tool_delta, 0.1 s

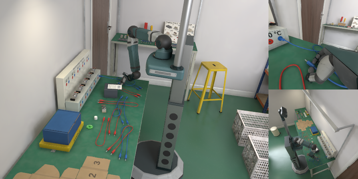R -48 1028 2018, -59 81 -1, -1 0 100, 8, tips 18 26 106, 19 55 108, 6 44 74. Base. Camera 1824, 4 47 88, 100 -8 0

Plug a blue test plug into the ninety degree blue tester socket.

R498498501500500500499t499500500i500497500m500500500 B500500500
